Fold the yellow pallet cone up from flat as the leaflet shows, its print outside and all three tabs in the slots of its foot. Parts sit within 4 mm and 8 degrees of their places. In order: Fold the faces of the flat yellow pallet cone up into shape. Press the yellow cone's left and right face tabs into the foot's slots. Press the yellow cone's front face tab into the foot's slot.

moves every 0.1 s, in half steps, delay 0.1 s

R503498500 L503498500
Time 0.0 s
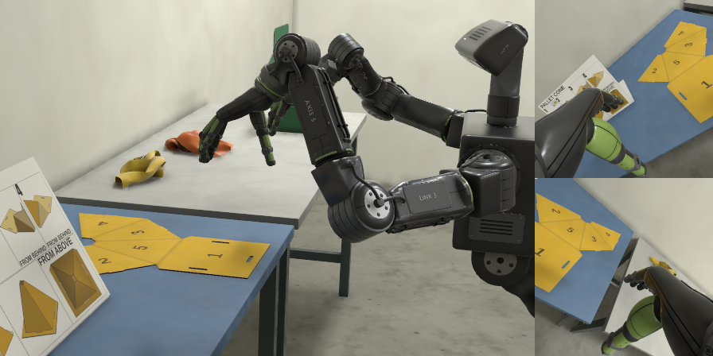C515 R521607763500600501403500524096t515488623i521606624m504606625r487607622l472604602e577595817 L488596645501600500597499477096t515512623i521394624m504394625r487393622l472396602e542608608

B500498502
B501494509
B501488519
B502482528
B502476537
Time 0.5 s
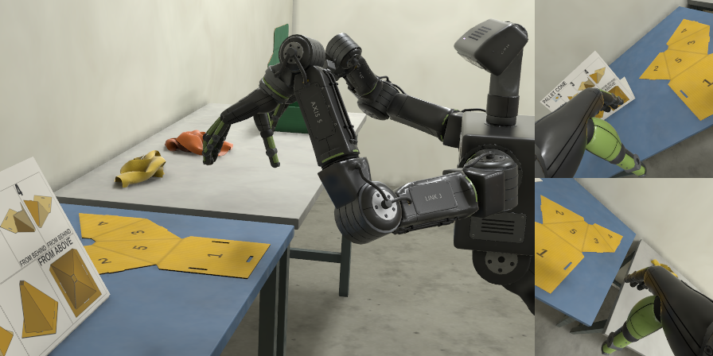C515 R519607762500600501402500520096t515488623i521606624m504606625r487607622l472604602e574595818 L491596642501600500598499481096t515512623i521394624m504394625r487393622l472396602e545608609

B503470545
L502496503 B504465553
B506461559
B506457566
B507454571
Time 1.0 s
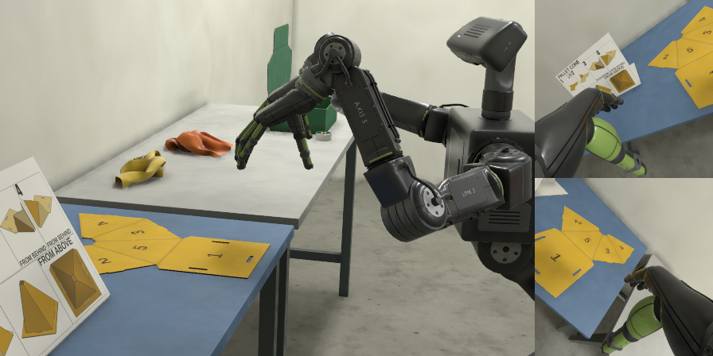C515 R511607758500600501400500499096t515488623i521606624m504606625r487607622l472604602e552595824 L509596635501600500600499502096t515512623i521394624m504394625r487393622l472396602e570608614

B507451577
R502498503 B508449580
B508447582
B508447582
B508447582
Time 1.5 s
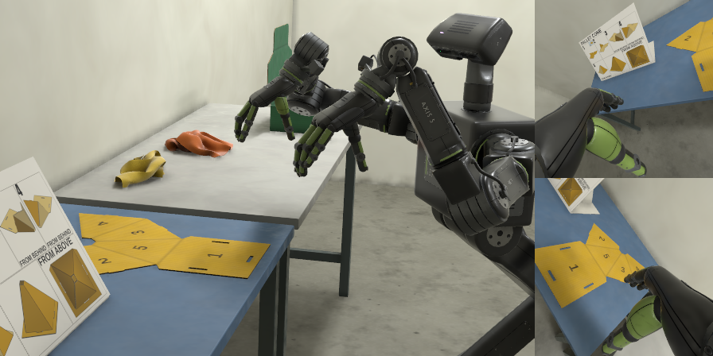C515 R502607750500600501404500472096t515488623i521606624m504606625r487607622l472604602e527595825 L533596631501600500596499528096t515512623i521394624m504394625r487393622l472396602e594608624

B508447581
B508448580
B508450577
B507454571
B506457567
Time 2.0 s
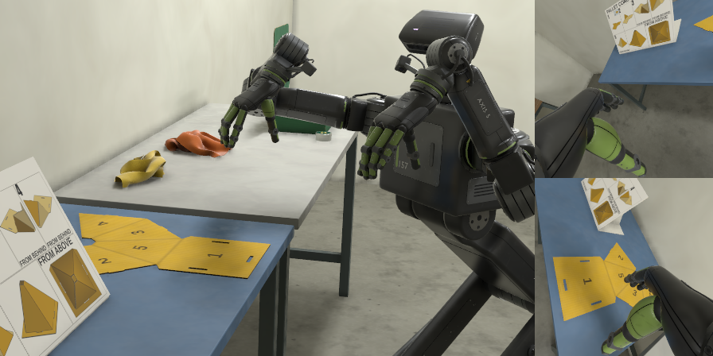C515 R494608737500600500418500443096t515488623i521606624m504606625r487607622l472604602e492595815 L561596634501600500582499557096t515512623i521394624m504394625r487393622l472396602e624608650

B505461561
B504465554
B503470546
B503475539
B502481529
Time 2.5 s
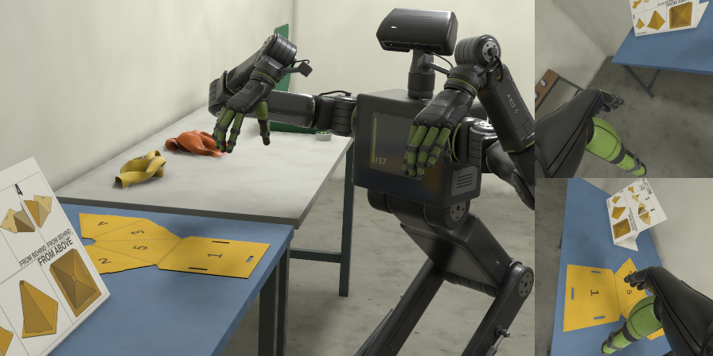C515 R492607729499600500430500428096t515488623i521606624m504606625r487607622l472604602e475595804 L577596641501600500569499572096t515512623i521394624m504394625r487393622l472396602e636608668

B501487520
B501493510
hold
hold
hold
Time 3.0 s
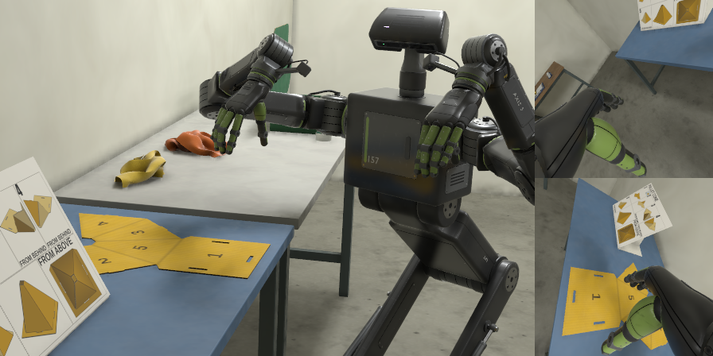C515 R492607727499600500433500426096t515488623i521606624m504606625r487607622l472604602e471595802 L580596642500600501567499575096t515512623i521394624m504394625r487393622l472396602e638608672

hold
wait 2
Rt500497499i500504498m500502499
Rt499489495i500513494m500509496r500505498l500502499
Rt499482490i500519488m500515491r500512493l499507495
Rt501480486i500520486m500516489r500520486l498515488
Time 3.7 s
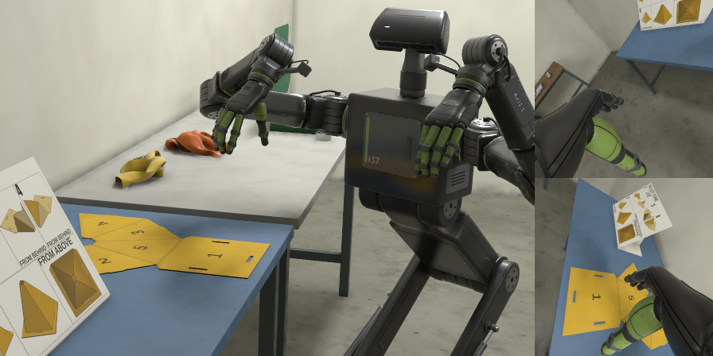C515 R492607727499600500433500426096t514482621i521612622m504611623r487609621l472605602e471595802 L580596642500600501567499575096t515512623i521394624m504394625r487393622l472396602e638608672

Rt500486488i500513489m500515488r500515489l498517485
Rt502492492i500508492m500510491l499512488
Rt498497496m500506494r500506494
Rt500499498l499504495
R500498503500502500500l499504496 Lt500495501i500505501m500506500r500506500l500504502
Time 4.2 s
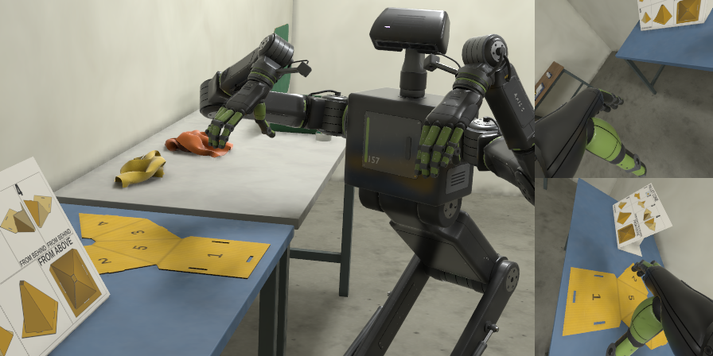C515 R492607727499600500433500426096t515464606i521630607m504630608r487628606l471620589e471595802 L580596642500600501567499575096t515512623i521394624m504394625r487393622l472396602e638608672

R500502500499508498500e501490502 L501498504501504504500t500489501i500512501m500512500r500512500l500509505
R499506498500518497500r500501500l499502497e504478502 L502500506500508510500t500488501i500514501m500512500r500512500l500508504e522506507
R496512498500528497500e506474498 L503502510499514513500t500487500i500512500m500512500r500512500l500506503e539508507
R494520495501534494500e507474493 L502508516500518517500t500495500i500501500m500502500r500506500l501505502e552510507
R490526490501536492500e509474491 L499514526502520520500t500489500i500505500m500504500r500507500l501507503e556518514
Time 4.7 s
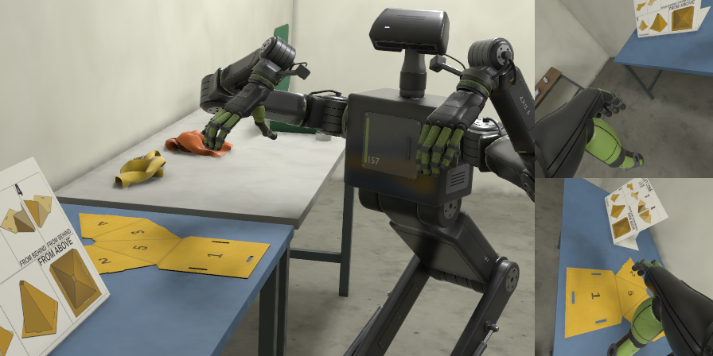C515 R491610726501600501422502437096t515464606i521630607m504630608r487631604l469625584e472590802 L580596643493600501572504569073t515497624i521410626m504409625r488408622l472405607e645610673

R486532490503538493500e511470492 L497518534502520520500t500495500m500505500l500502501e556526519
R484534492503538493500l500500501e511470492 L496524542502520520500i500504500m500505500r500504500l500504501
R481536491503536493500e512472489 L495528548501520522500t500498500m500501500
R477538492503538493500l501500500e512474486 L494532553502522523500t501483499i500508500m500504500e556540527
R477540492504538495500e516474484 L492536557503522522500t499500500i500499500m500501500l500501500e551542530
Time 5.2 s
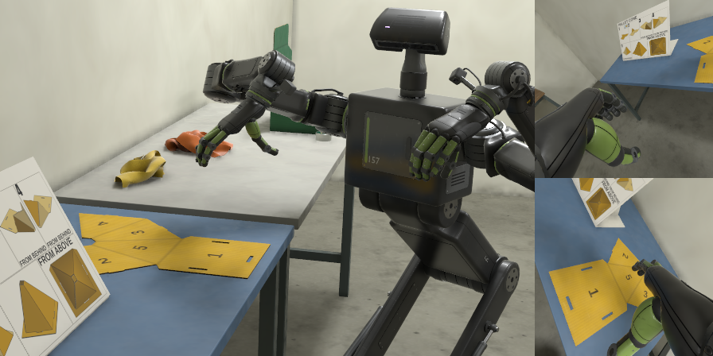C515 R487620723509600502406509468096t515464606i521630607m504630608r487631604l469625584e476582799 L578603653474597504581519555062t515490624i521414626m504413625r488414622l473412609e660618679

R477540495503538498500l500500499e515482480 L490542561502520520500t500504500i500500499m500502500e552538534
R473542497503538498500e510500476 L489544564502520520500i500497500
R472542498503536498500e509506474 L487546568502522520500t500505500
R472542498504536499500l500501500e511500475 L485548569502520520500
R471540501504538499500e510502473 L487552568502520520500
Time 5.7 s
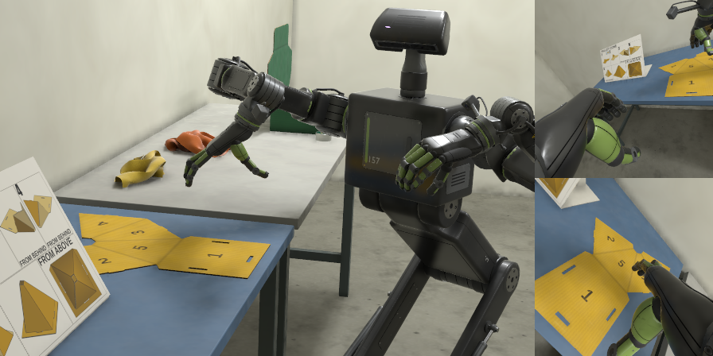C515 R481630721512599501401512499096t515464606i521630607m504630608r487631604l469625583e478581794 L575613668459590511585534540061t515491624i521414626m504415625r488414622l473412609e671627687

R470540502504538502500e509510474 L489552567501520519500
R469538505503538505500e511504475 L488552565501520519500
R470534506503538505500e513502476 L485552565501518519500
R470532509502538506500e508510477 L486554564501518519500
R472534513503538508500 L485554562501520519500
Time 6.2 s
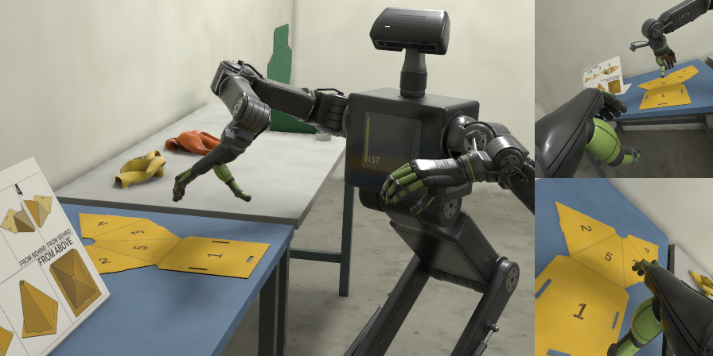C515 R473641721511599501407510534096t515464606i521630607m504630608r487631604l469625583e481582787 L571627685445581520583549526062t515492624i521415626m504415625r488414622l473412609e669651699

R473532514501538509500 L484556560502520520500
R473528514501536509500e512504479 L483558559502520520500
R474526516499536508500e510502483 L483560556501520519500
R478524513499536508500e507512485 L483558552500520520500
R479530515499536508500 L482560547501520522500
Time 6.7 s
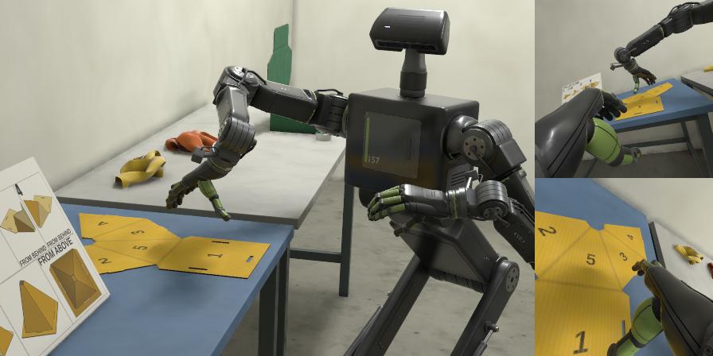C515 R465650724502600499426502567096t515464606i521630607m504630608r487631604l469625583e483586781 L566645703435569533575565511062t515492624i521415626m504415625r488414622l473412609e664672723

R479532512499536508500 L482560540501520522500
R484536509499538506500 L483562534500518517500
R487542506500536503500 L481562528500514514500
R491548504498524501500 L484552519500508507500
R494546502498510501500 L488538511
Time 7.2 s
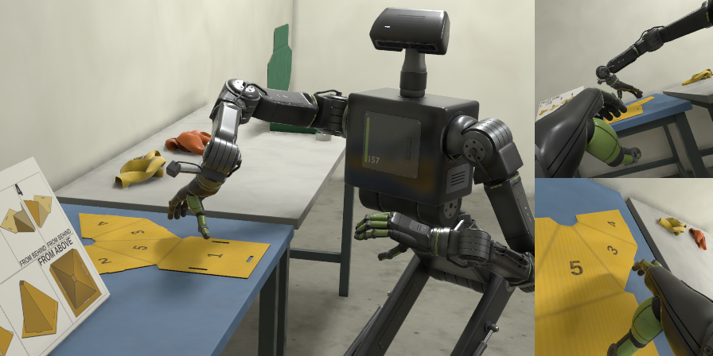C515 R460661726497600499452499588096t515464606i521630607m504630608r487631604l469625583e484595777 L560662713431558543564577500062t515492624i521415626m504415625r488414622l473412609e658680737

R497530502 L493520507
L498506504500500500500
hold
hold
hold
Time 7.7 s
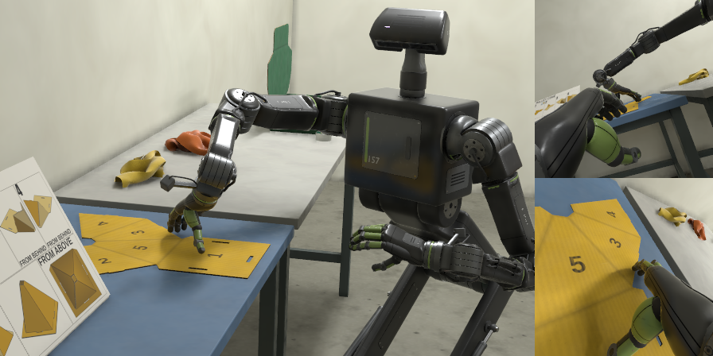C515 R460666726497600498454500589096t515464606i521630607m504630608r487631604l469625583e484597776 L559666714431558544564577500062t515492624i521415626m504415625r488414622l473412609e657680738

hold
L501496502
R502496503
L502496503
R500496503
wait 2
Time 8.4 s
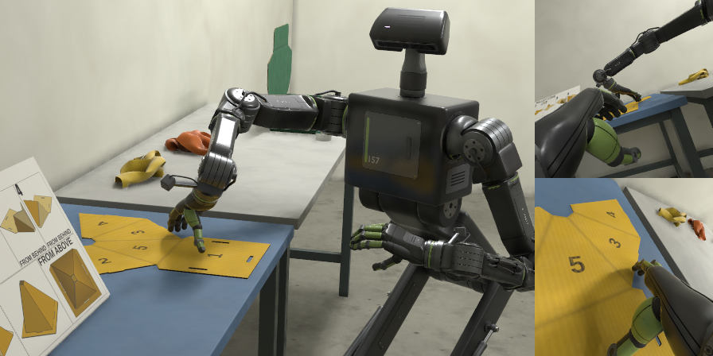C515 R460666726497600498454500589096t515464606i521630607m504630608r487631604l469625583e484597776 L559665714431558544564577500062t515492624i521415626m504415625r488414622l473412609e658680738

R501502502
R501506502
R501510502
R500512500
R500512500
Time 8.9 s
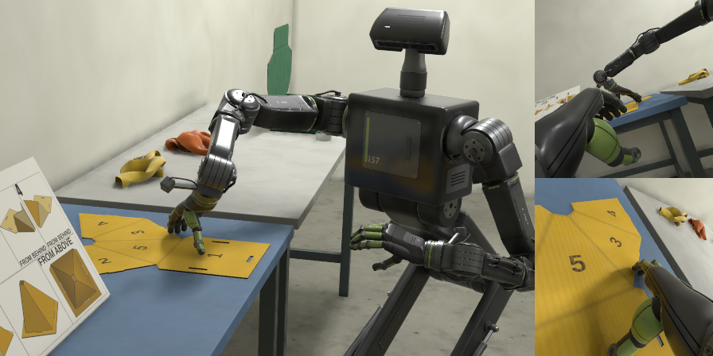C515 R460667726497600498454500589096t515464606i521630607m504630608r487631604l469625583e484598776 L559665714431558544564577500062t515492624i521415626m504415625r488414622l473412609e658680738

R501512502500500500500
R500512503i500499501
R500512503t500500501i500498501m500499502
R503512505499496498500
R509512509499488498500
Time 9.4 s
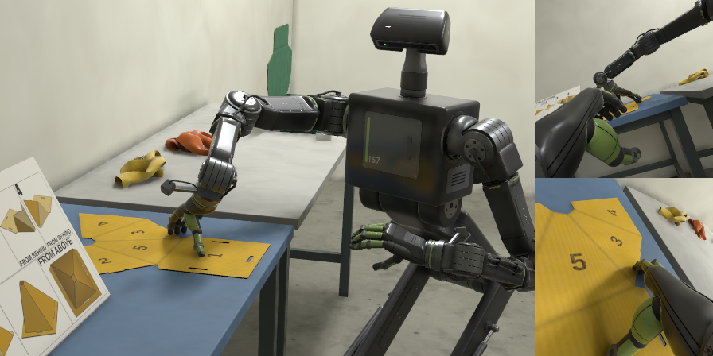C515 R460668726496600499454499589096t515463605i521631606m504631607r487631604l469625583e484599776 L559665714431558544564577500062t515492624i521415626m504415625r488414622l473412609e658680738

R514514512499478498500t499501502i500498502
R518514519499472498500m500498503 L498498501
R521514522499468498500t496502502
R521514522500466497500t495502501m500497503
R521514522500464497500t494502501
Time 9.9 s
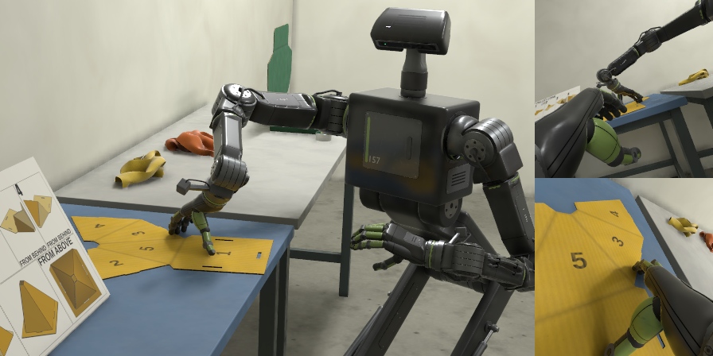C515 R464668730496600498436499576096t518463606i521630607m504632608r487631604l469625583e480594783 L559665714431558544564577500062t515492624i521415626m504415625r488414622l473412609e657680738

R521514522500464497500
R519514520500464497500t495502501m500496502
R519514520500464497500i500498501
R518514519499464498500t496502502m500496503
R519514516500464497500
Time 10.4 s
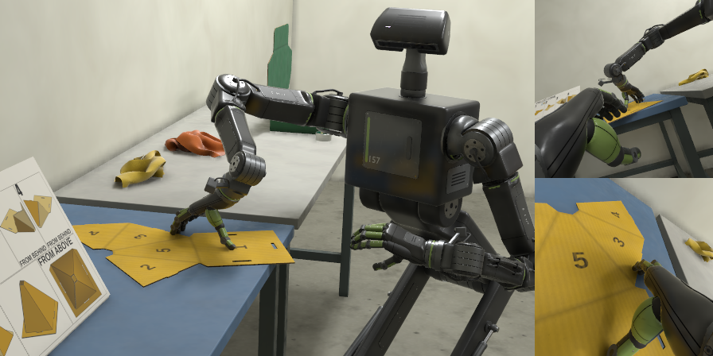C515 R469668734497600497415499553096t514463605i521630607m504631607r487631604l469625583e477590791 L559665714431558544564577500062t515492624i521415626m504415625r488414622l473412609e657680738

R518514514502464499500
R519514513502464499500
R521514512502464499500t497502502i501498502m502495503
R521514512502464499500m502494503
R523514511502464499500m503494503
